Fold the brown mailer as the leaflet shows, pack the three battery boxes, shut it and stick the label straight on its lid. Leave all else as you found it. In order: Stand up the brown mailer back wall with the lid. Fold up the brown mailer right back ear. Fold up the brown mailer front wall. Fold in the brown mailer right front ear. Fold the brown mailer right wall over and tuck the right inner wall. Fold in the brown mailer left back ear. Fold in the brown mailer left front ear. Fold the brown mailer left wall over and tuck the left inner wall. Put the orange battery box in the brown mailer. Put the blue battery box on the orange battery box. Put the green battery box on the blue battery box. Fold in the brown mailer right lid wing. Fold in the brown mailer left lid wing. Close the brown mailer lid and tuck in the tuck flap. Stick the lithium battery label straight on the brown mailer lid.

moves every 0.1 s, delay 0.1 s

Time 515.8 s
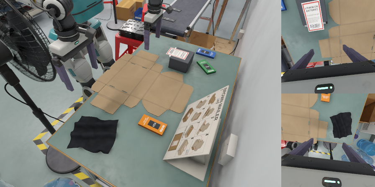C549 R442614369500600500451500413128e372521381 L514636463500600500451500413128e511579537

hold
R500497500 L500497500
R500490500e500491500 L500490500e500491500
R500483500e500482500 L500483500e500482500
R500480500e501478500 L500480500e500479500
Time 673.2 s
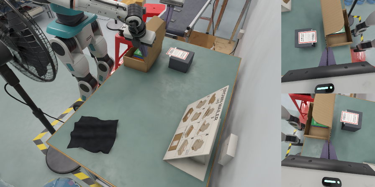C549 R503629427518591538589502454002e420542392 L534629491481591462409499542002e497581572

R494500504499518500500 L493500502500482500500
R494500504500518500500 L493500501500482500500
R495500504500518500500 L493500501500482500500
R496500505500519500500 L493500501500482500500
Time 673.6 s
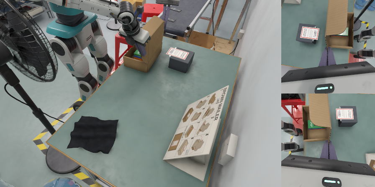C549 R501629428529591531574500432002e414537390 L532629491493591458401500516002e493586580

R496500505500519500500 L493500501500482500500
R495500505500518500500e498492500 L493500500499482500500
R495500506500518500500e497496499 L493500500499482500500
R496501506500518500500e498501499 L493501499499482499500
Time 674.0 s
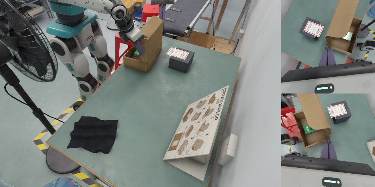C549 R499629430537590522552499415002e412534389 L529629492506590457401501489002e490590584

R496501507500518499500e499506499 L493501499499482499500e494506505
R496501507500519499500e501509500 L493501499499482499500
R497501507500519499500e504508501 L493501499499482499500
R497501507500518499500 L493502498499482499500
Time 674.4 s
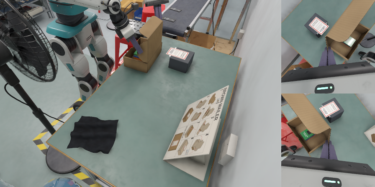C549 R497629433544589510526497404002e412537389 L526629491519589459408503462002e487593585

R498501507500518499500 L493502498498482499500
R498501507500518498500 L493502498498482499500
R498502507500518498500 L493502498498483498500
R499502507500518498500 L493502497498483498500
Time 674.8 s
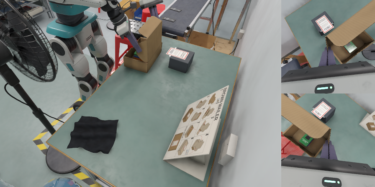C549 R496630436549587497499497400002e415541390 L523630490532587464422503438002e483598582

R499502506500518498500 L493502497497483499500
R499502506501518497500 L493502496496483499500
R499501507501518497500e518509511 L494502496496482498500
R500501507501518497500e519508512 L494502496496482498500
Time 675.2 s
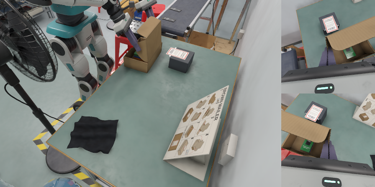C549 R496630439551584483472498404002e422546394 L520630489544585470441502419002e478602576

R500502507501517496500e519508513 L494502496496483498500
R499503506501516495500e517510513 L494503496495485497500
R496505505497510492500e512515510 L493506500494491493500
R493508504494503488500 L492508503493497488500
